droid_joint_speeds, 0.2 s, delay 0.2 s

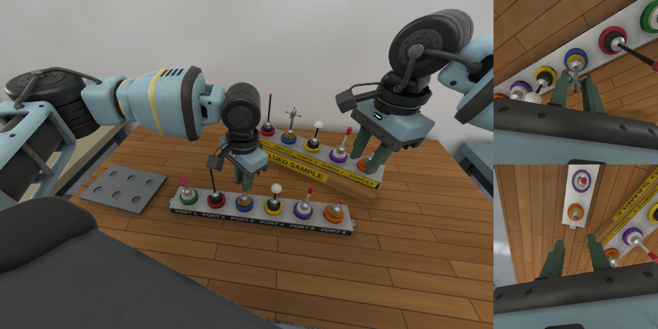R joints 123 18 -89 82 -79 97 115, 524 -66 238, 0 -1 -100, 77 64 -1, 36. L joints 114 41 -94 110 92 -87 -139, 456 172 126, -1 -1 -100, 45 89 -2, 21. Torso joints 452. Base. Head 24 45. Camera 160 33 520, 65 29 -71, 41 -91 0

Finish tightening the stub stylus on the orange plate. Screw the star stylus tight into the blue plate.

[0.00, 0.00, 0.00, 0.01, 0.00, 0.00, 0.00, 0.68, -0.02, 0.00, 0.03, 0.04, -0.04, -0.02, -0.68, 0.99, 0.000, 0.000, 0.000, 0.00, 0.00, 0.00]
